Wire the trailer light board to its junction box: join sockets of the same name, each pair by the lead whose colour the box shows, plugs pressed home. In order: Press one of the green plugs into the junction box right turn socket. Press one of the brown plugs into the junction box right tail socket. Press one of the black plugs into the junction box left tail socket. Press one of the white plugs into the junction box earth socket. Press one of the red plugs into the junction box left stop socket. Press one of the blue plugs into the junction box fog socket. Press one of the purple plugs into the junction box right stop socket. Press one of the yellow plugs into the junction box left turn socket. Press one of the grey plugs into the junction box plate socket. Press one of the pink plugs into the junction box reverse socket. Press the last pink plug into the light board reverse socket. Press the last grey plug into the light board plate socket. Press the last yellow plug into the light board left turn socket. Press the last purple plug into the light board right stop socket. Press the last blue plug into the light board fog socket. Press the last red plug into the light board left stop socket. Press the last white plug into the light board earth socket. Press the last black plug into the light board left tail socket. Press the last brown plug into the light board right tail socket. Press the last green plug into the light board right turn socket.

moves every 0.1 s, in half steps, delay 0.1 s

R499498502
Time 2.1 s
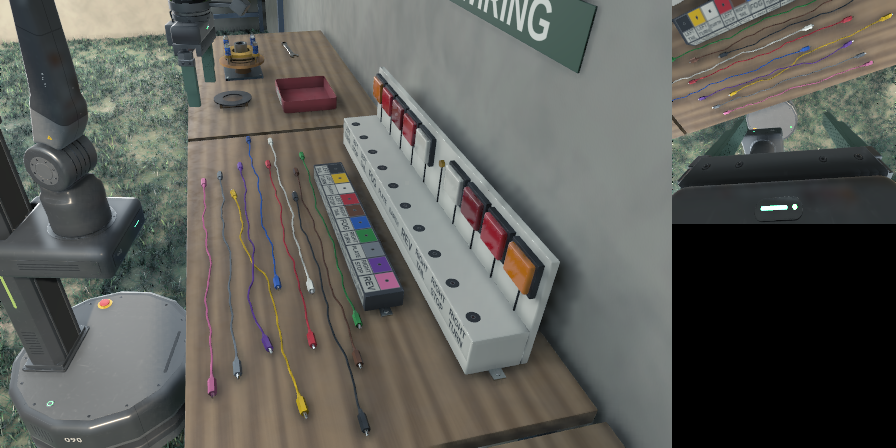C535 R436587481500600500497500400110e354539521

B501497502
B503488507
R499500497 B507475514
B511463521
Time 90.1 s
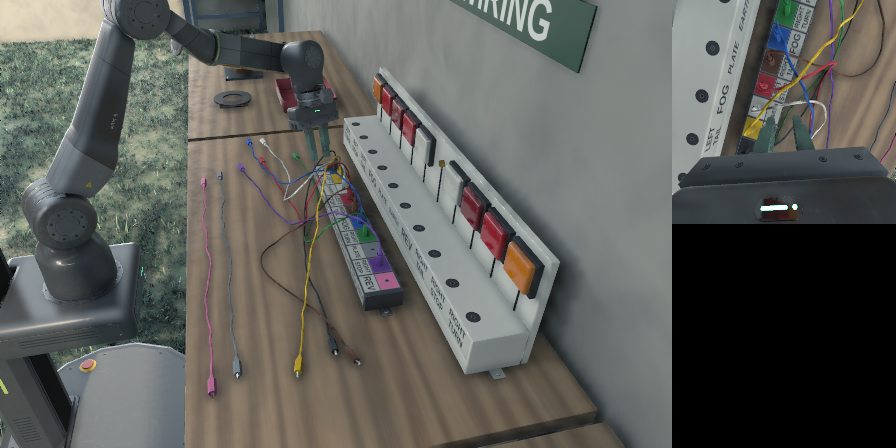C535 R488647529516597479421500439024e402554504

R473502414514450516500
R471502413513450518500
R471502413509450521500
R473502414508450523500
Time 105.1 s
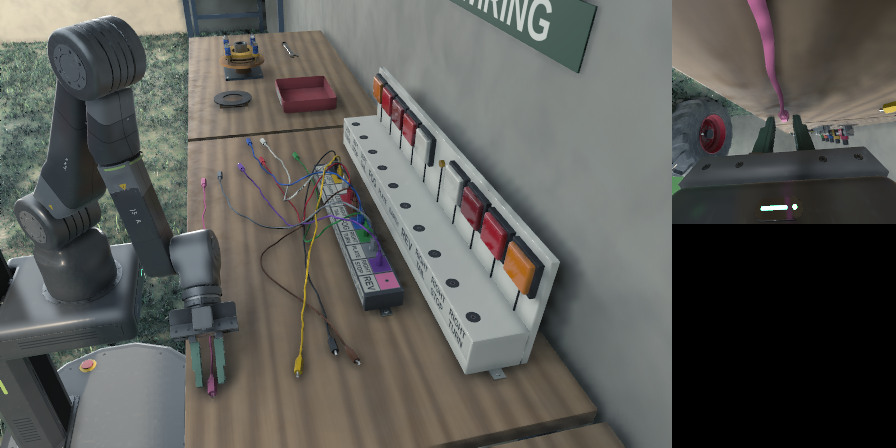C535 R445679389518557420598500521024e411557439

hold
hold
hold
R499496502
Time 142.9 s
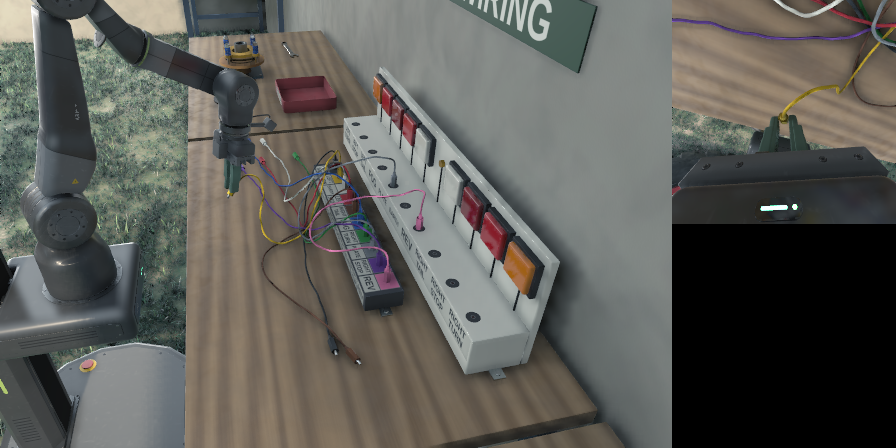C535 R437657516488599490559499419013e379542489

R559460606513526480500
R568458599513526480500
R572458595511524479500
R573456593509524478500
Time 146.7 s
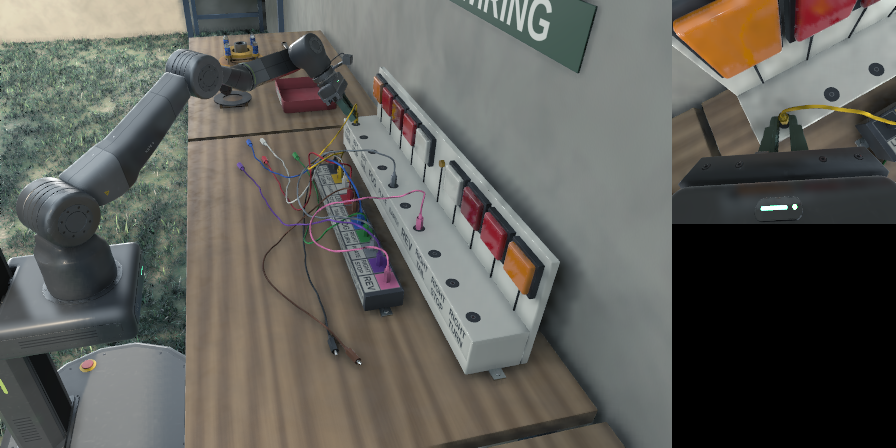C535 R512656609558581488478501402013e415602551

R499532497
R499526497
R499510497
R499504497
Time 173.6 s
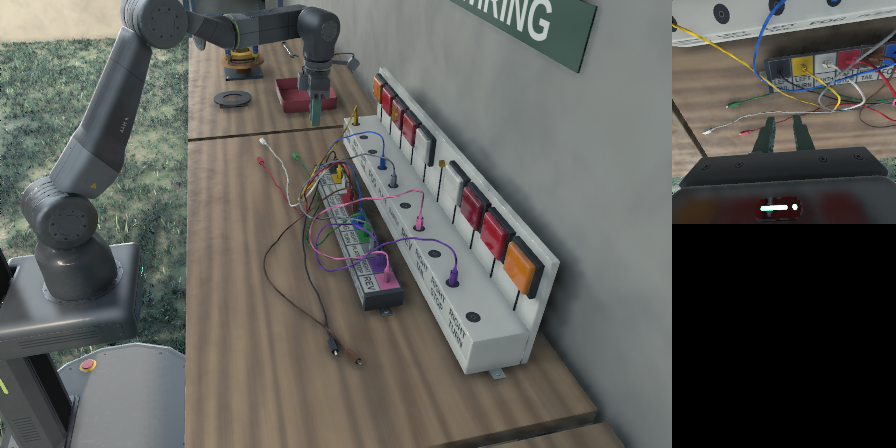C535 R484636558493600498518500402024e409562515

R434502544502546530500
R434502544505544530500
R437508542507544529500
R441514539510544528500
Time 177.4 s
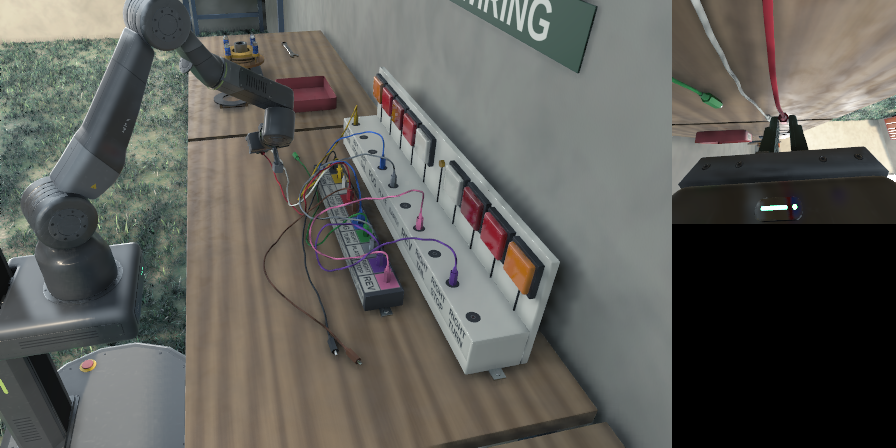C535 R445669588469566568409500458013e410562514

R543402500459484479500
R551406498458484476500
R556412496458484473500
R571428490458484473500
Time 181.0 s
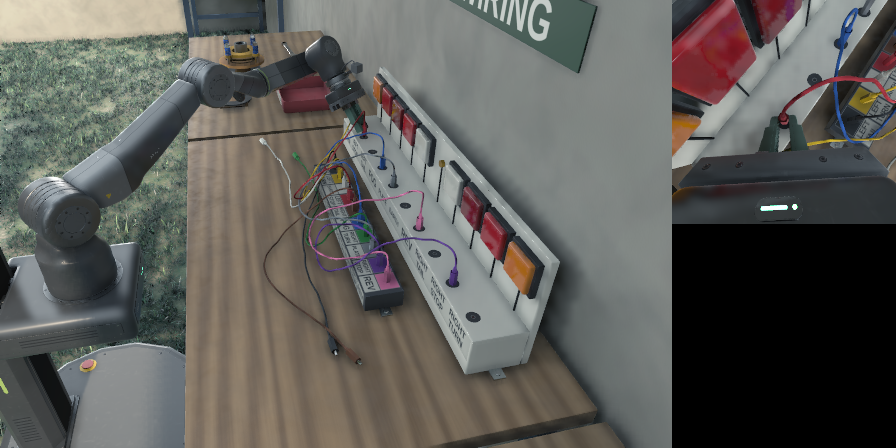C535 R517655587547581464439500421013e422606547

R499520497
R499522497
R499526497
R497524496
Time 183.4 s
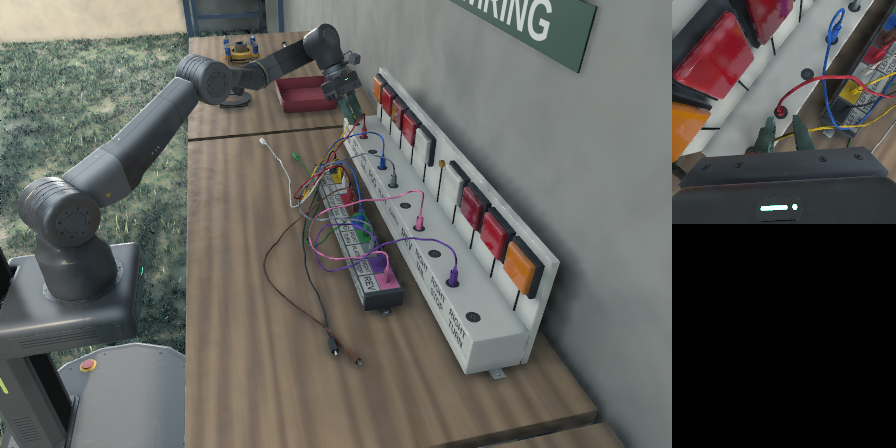C535 R512648589539586468437500422024e420604547

R407434510530512534500
R394456521535512537500
R387480533536512539500
R386496541536514539500
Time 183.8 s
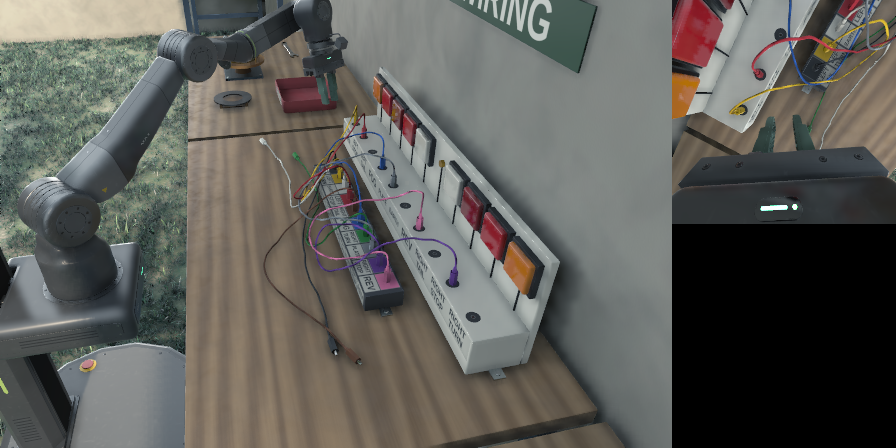C535 R491636593514598487431500428024e415589542

R387506547539514538500
R388510550541514538500
R392514547542514536500
R402530544543514534500
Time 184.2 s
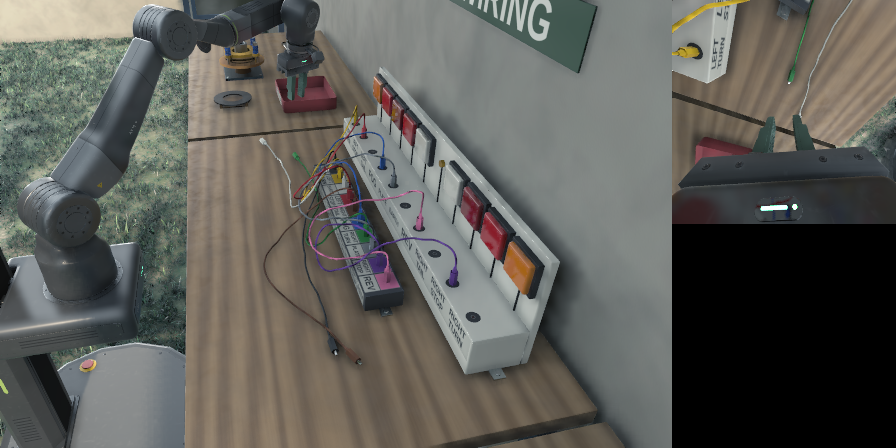C535 R467638604486598516424500435024e407574534

R416548539543514534500
R433572533544514532500
R448590527542514531500
R458600523543514530500
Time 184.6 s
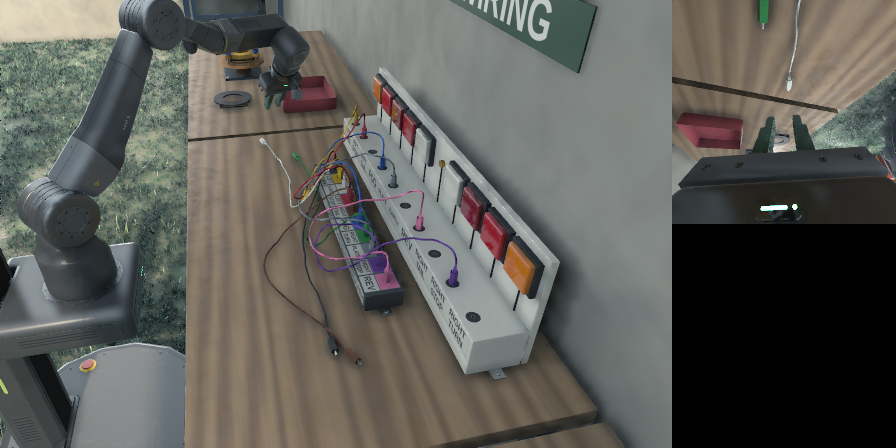C535 R451647612469584544419500442024e403567527

R466598521541514526500
R477574513531510519500
R485548508519506510500
R490526502511504506500
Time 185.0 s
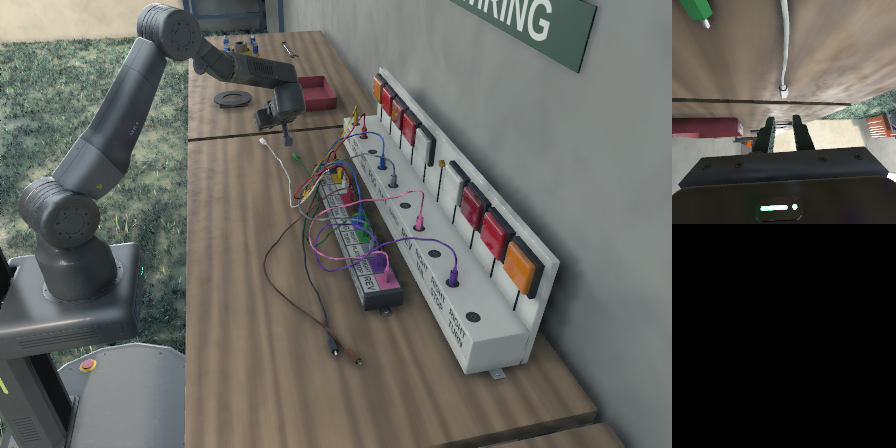C535 R444668617460560569414500449024e410572529

hold
R499502497
hold
hold
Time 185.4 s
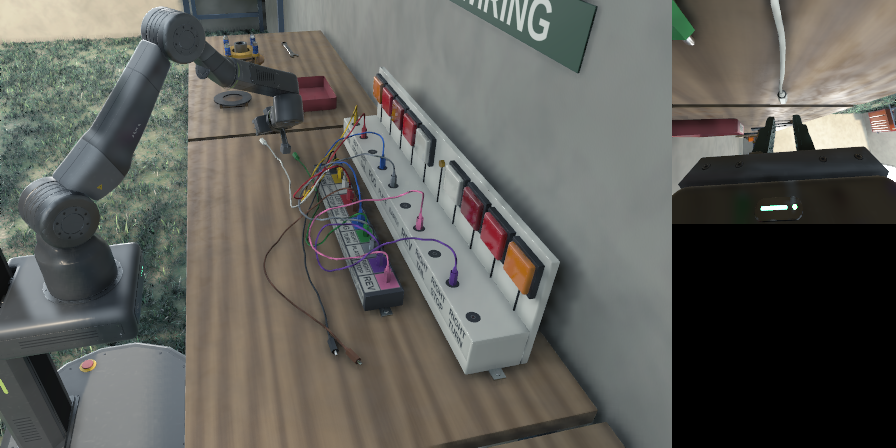C535 R443670618460558571413500451024e412574529

hold
R495508502
R493518505
R495526506502500501500
R495530504
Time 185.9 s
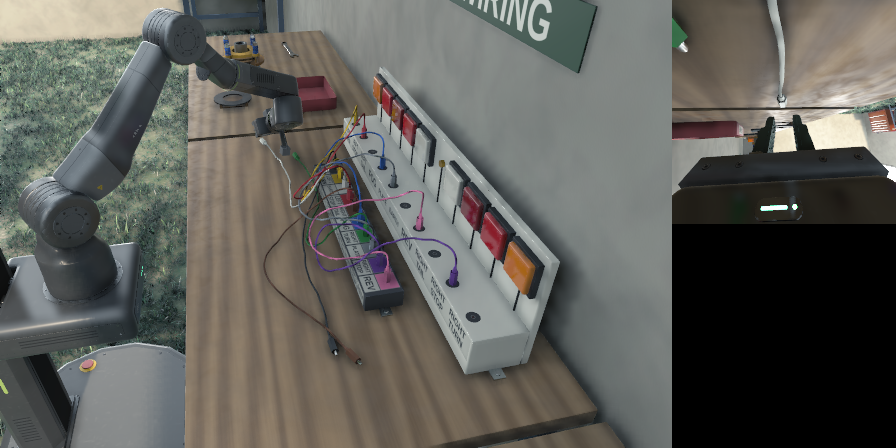C535 R442672618459558571413500451024e413575531

R497528501
R498520499500500500476
R499510497
hold
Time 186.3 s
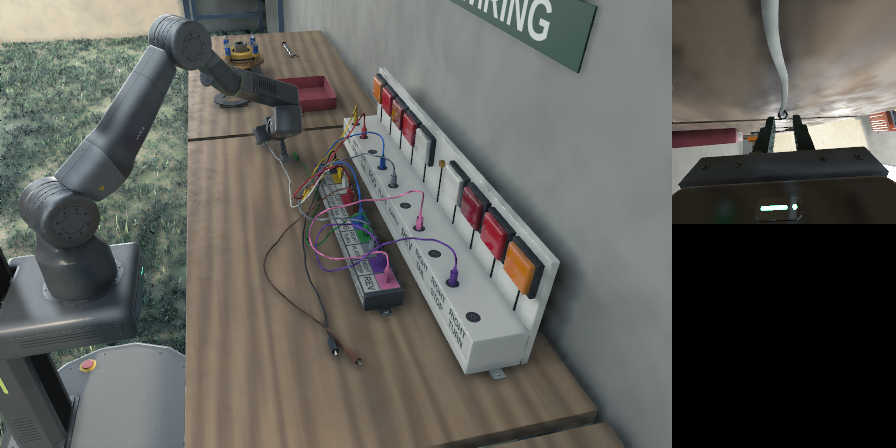C535 R442678619459557571413500451024e414579533

hold
hold
hold
R498494499
R499478497499498497500
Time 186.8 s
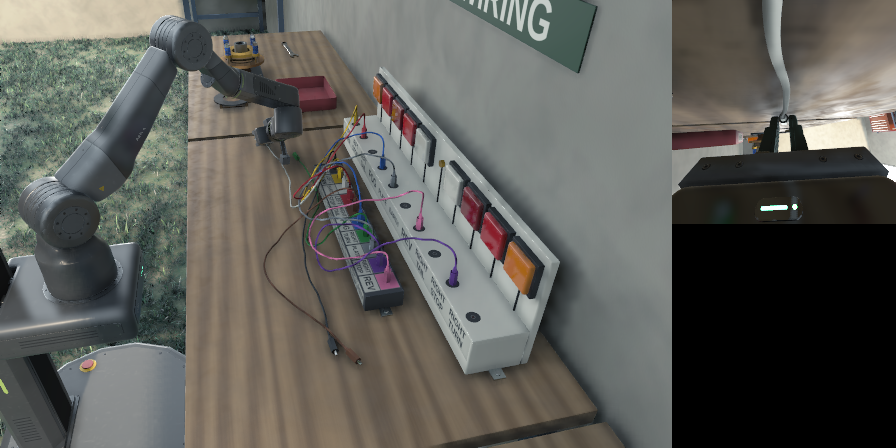C535 R442679619459557571413500451013e415579533

R494462490496492495500
R473458456490480493500
R452464420483470489500
R440470399481464485500
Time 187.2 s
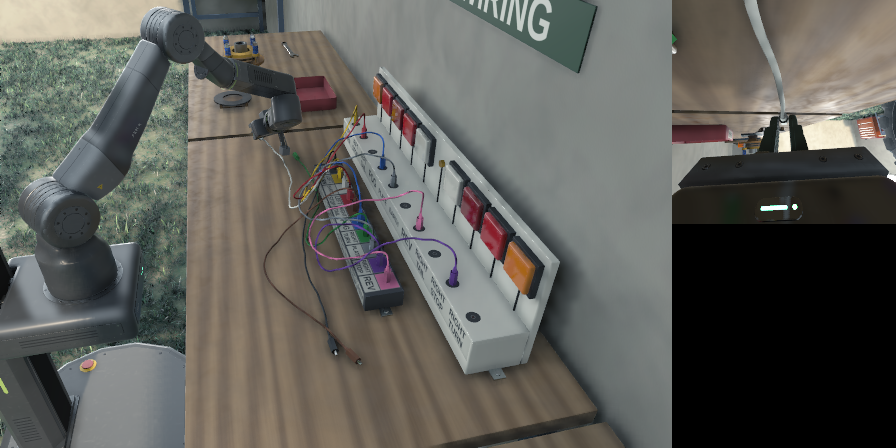C535 R439673615456561566417500444013e411574530

R435474391480460483500
R437476388481460481500
R443478384482460479500
R458478378483458477500
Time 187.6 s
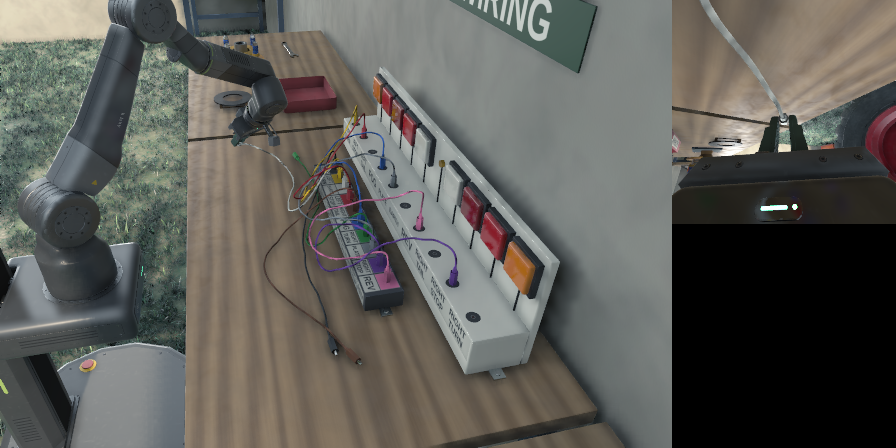C535 R425667590450577540438501421013e401561522

R473478375484456475500
R492480374486456475500
R511482372487458473500
R526484374490460472500
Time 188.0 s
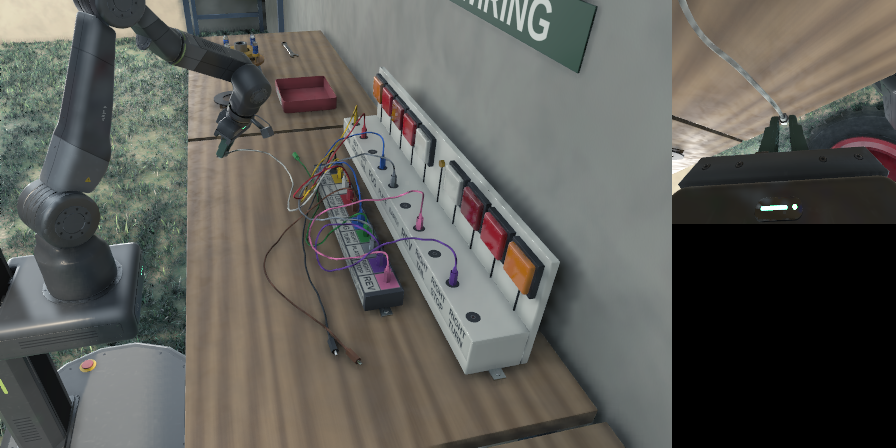C535 R421662563457589516466501406013e391551511

R537482377493460474500
R550478384494458472500
R564474391495458470500
R580466409500458470500
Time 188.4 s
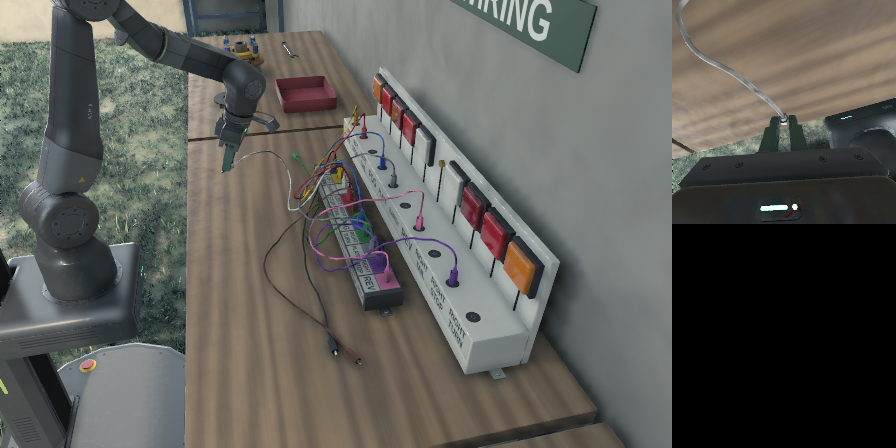C535 R431658537473596502496501400013e385545499

R593460422502458471500
R602458436503458472500
R608454450506460471500
R611454457508462472500
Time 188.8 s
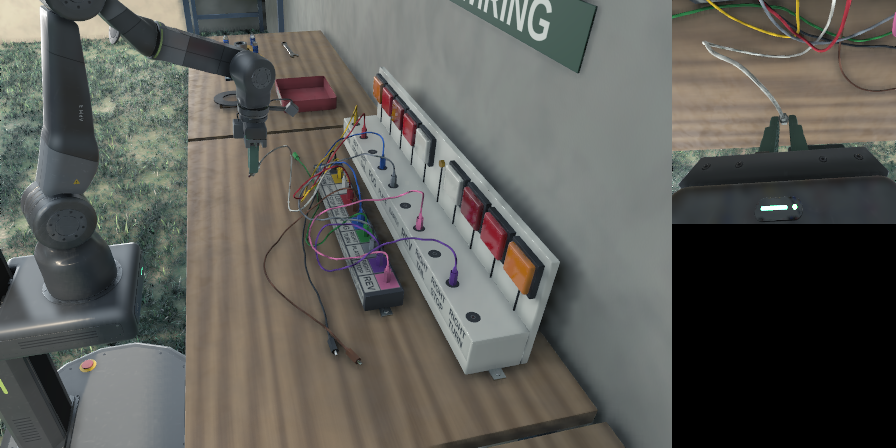C535 R451649522494600499527501404013e383543490

R611454457510462473500
R612458459511462474500
R614462463513462475500
R617470467514462478500
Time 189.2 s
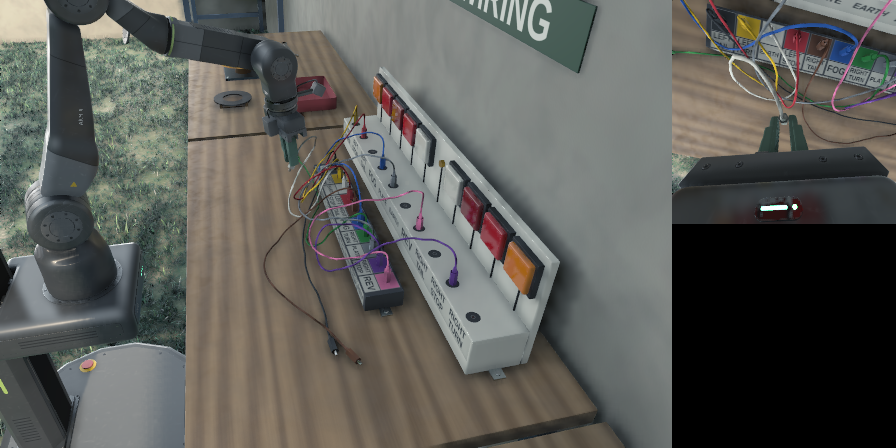C535 R472641514510599506550500414013e387543486

R617476471516462479500
R618480474517464480500
R615482475519464481500
R614484476520464483500
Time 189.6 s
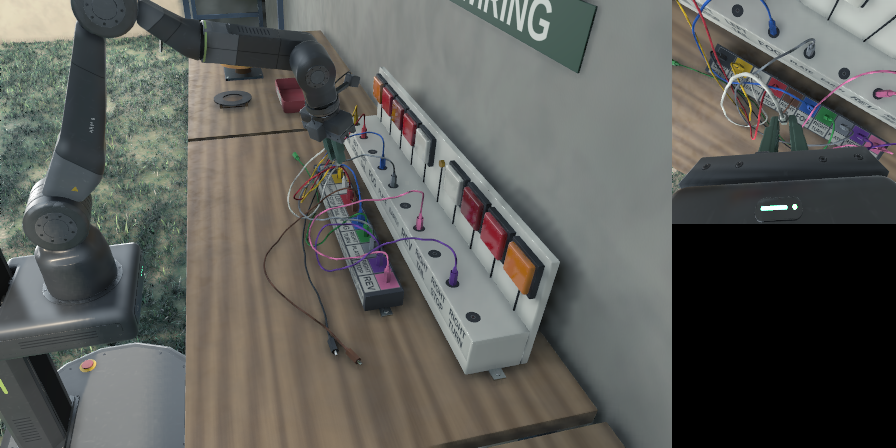C535 R498636508521595522573500432013e400547484

R612490476521464486500
R607514473521466486500
R596540472520468488500
R578564473519472490500
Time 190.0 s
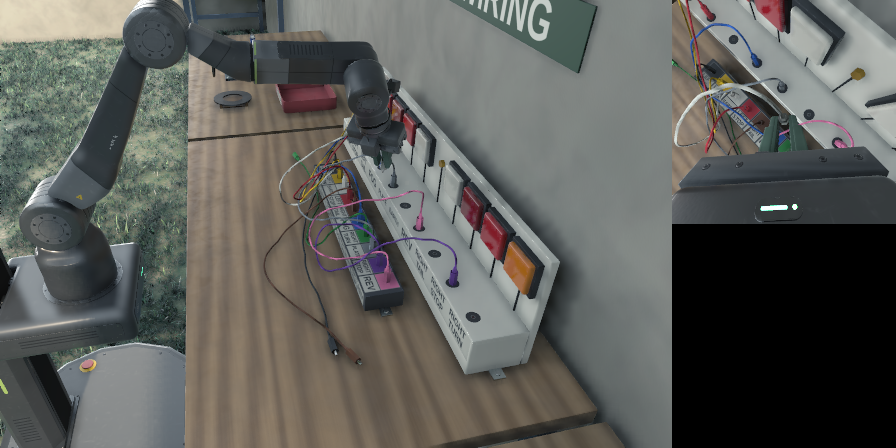C535 R526636501521587545590500456013e420559480

R556576475515478492500
R530564486509488496500
R508544497
R497522501
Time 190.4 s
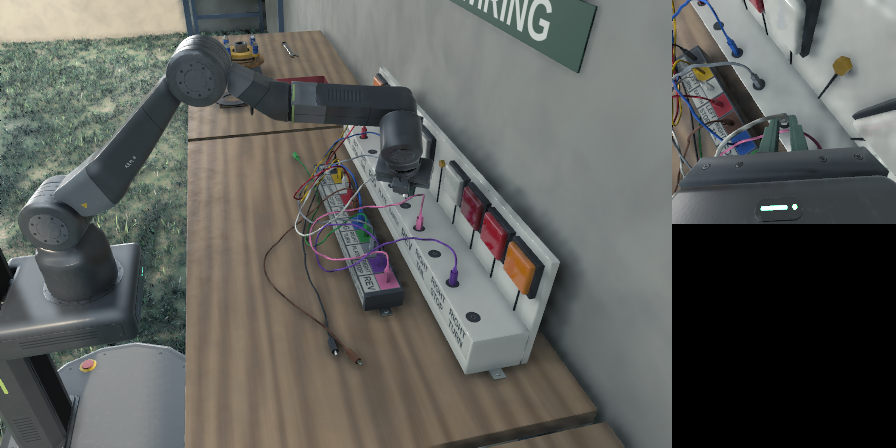C535 R537651497518581555595500469013e437573474

R497510501500500500500
hold
hold
hold
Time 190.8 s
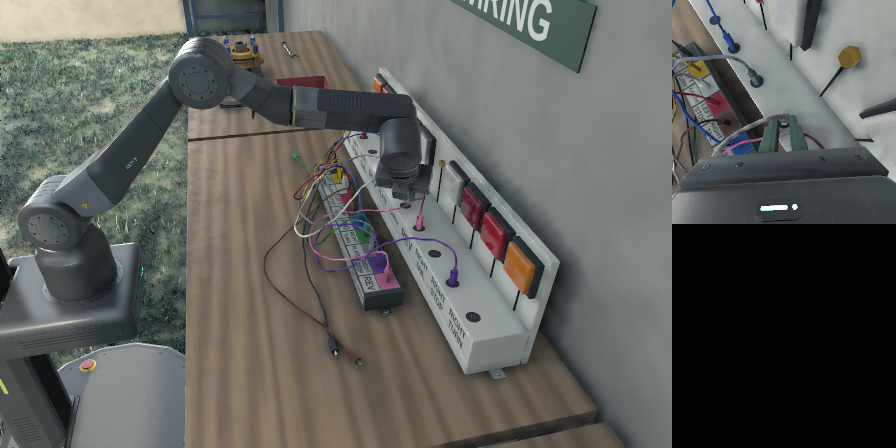C535 R537653497518581555595500469013e438575474

hold
hold
R496498503
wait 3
R498504499
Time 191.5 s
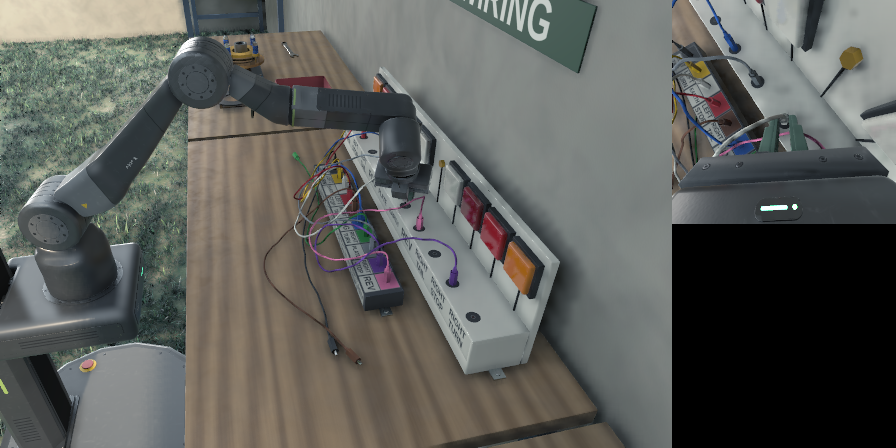C535 R537653498518581555595500469013e438574474

R500510500
R499514502
R497514501
R497518501
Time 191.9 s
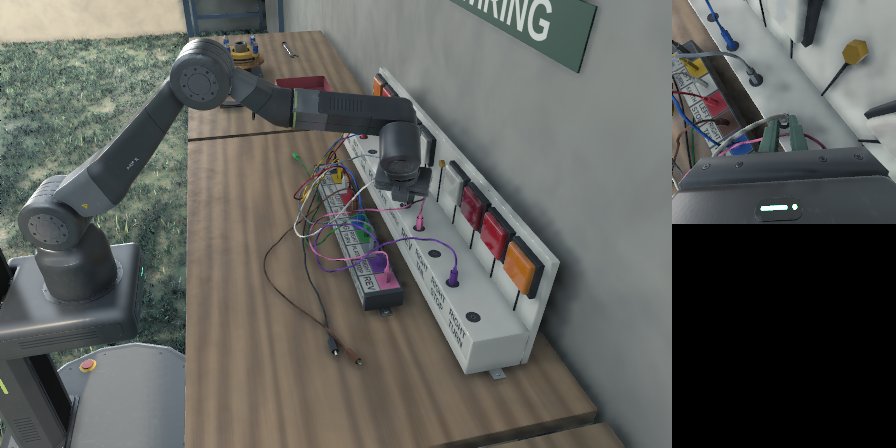C535 R537655498518581555595500469013e438575474

R498522499
R498524499
R498522499
R498518499
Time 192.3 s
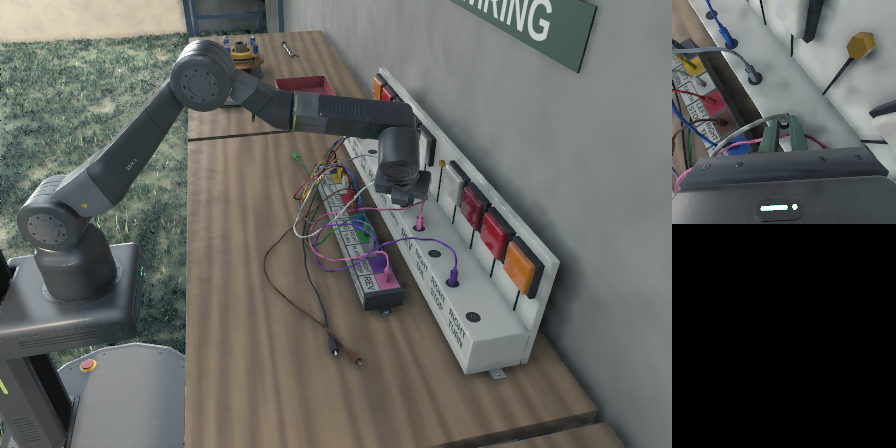C535 R537657498519581556595499470013e439576474

R498510499
R498502499
R498496499
R498494499
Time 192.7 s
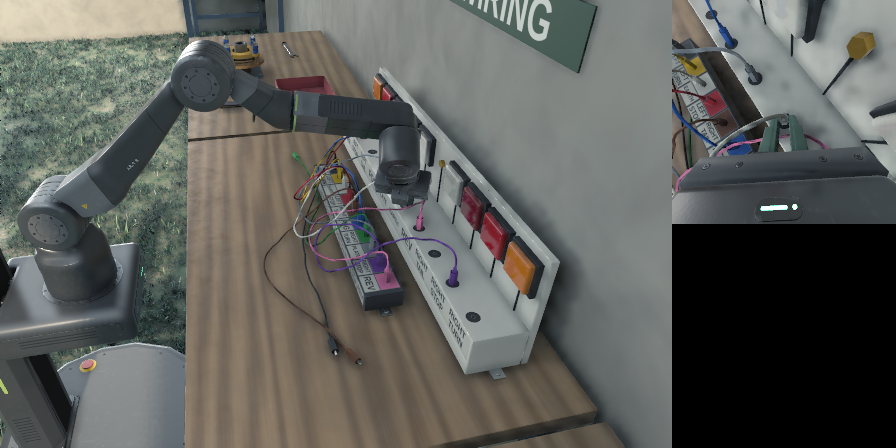C535 R537657498518581556595500470013e439576474

hold
hold
R496494498500500500512
hold
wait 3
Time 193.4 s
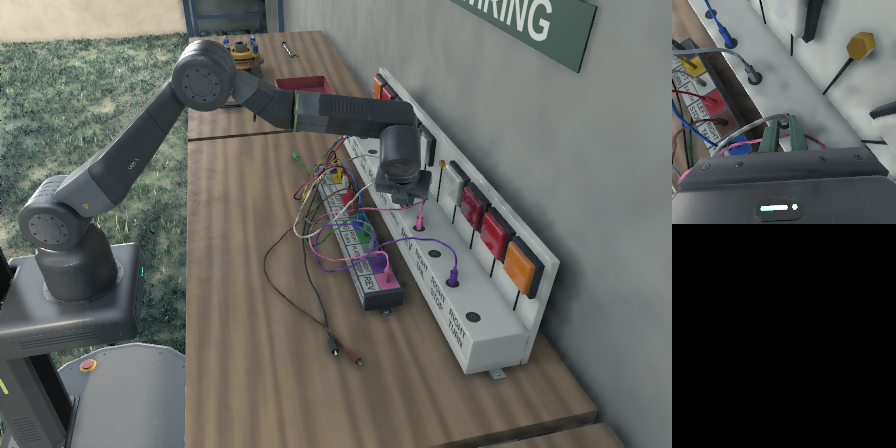C535 R537657498518581555595500469013e439576474

hold
R497492496497498501500
R497478489495498502500
R489456478490496502500
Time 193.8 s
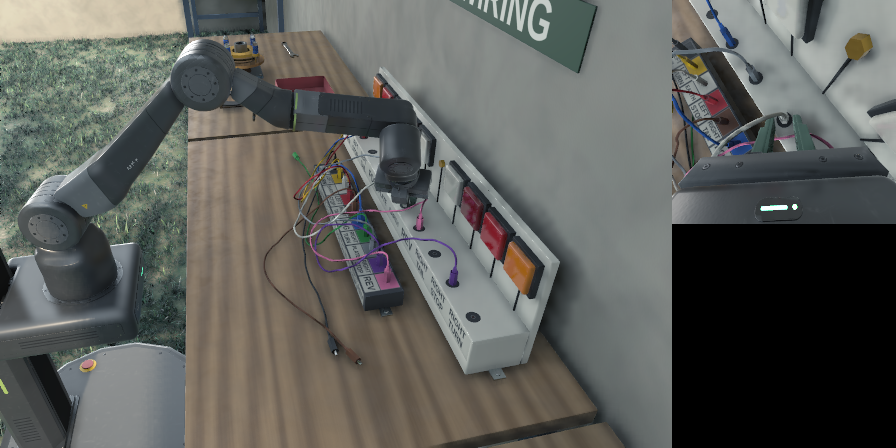C535 R537656497517582555595500470025e439575474

R481436467485494503500
R467426455476492508500
R450428444466488509500
R439444427459484510500
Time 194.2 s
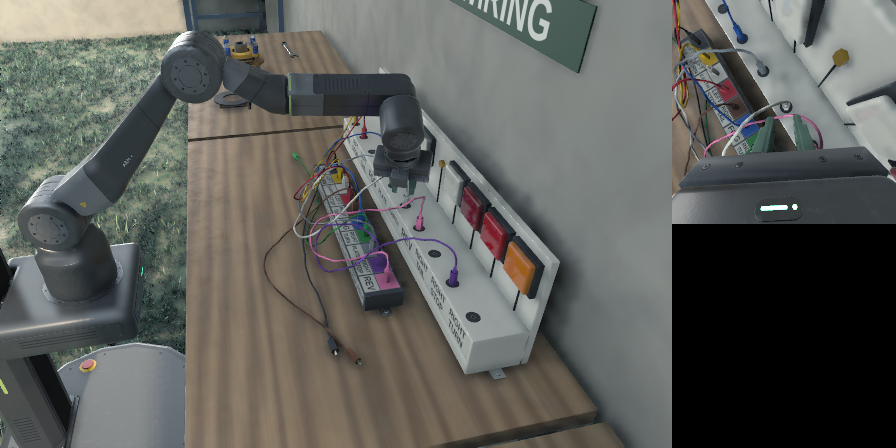C535 R534645491514587548596500473025e435571474

R438466408454482510500
R442488395451482508500
R444502387451482508500
R444506383450482505500
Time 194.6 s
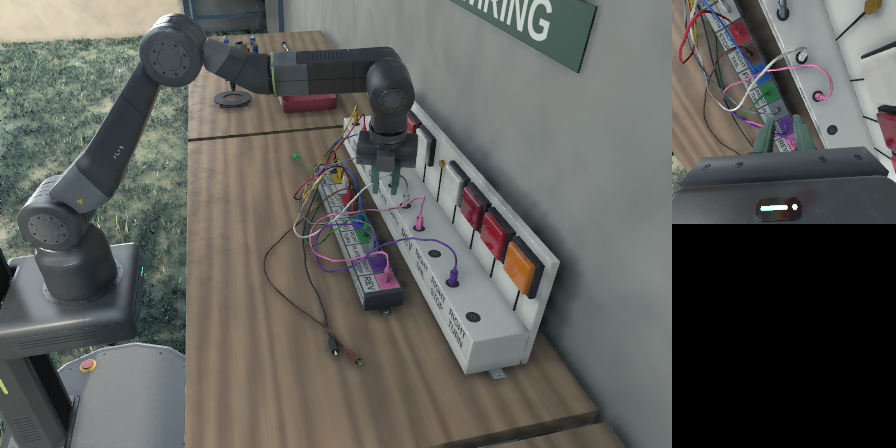C535 R520635471503599515599499486025e427564474

R446508383451482503500
R445508385449482502500
R446514388450482501500
R450526397449482498500
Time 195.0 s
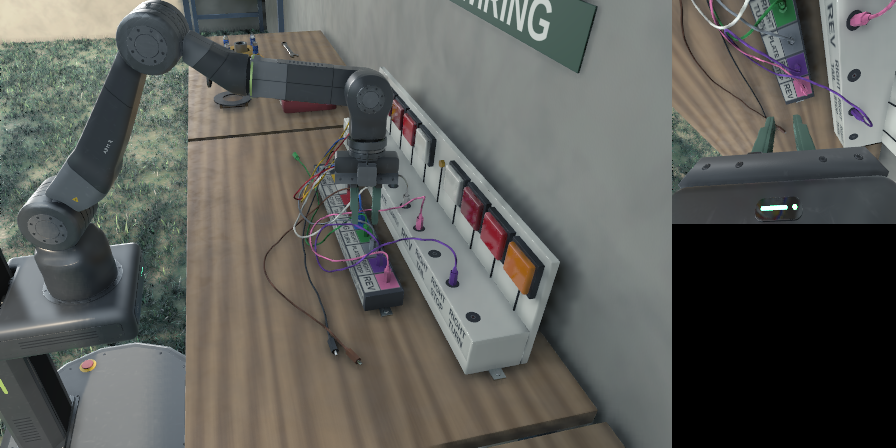C535 R509637445500598478600500500025e420558472

R456546407449482498500
R466568423450482496500
R472586438452482493500
R476596451455482492500
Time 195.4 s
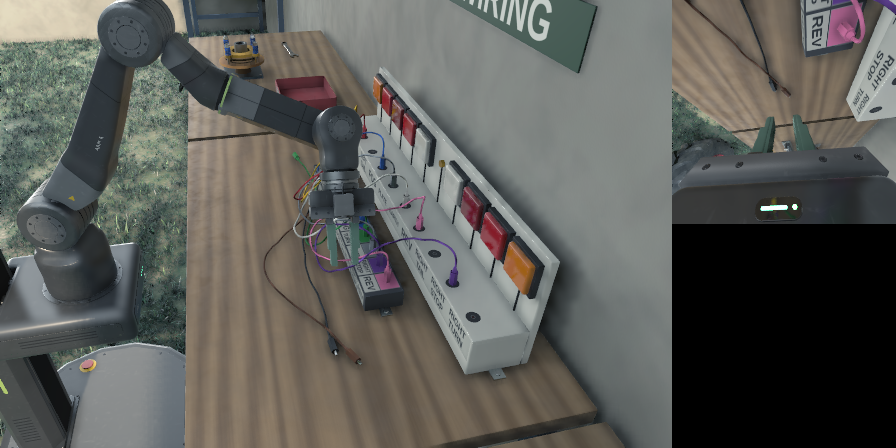C535 R500646425507583445599500513025e416555470

R479596458459484492500
R483582468468486492500
R488556480478488495500
R492530489488494498500
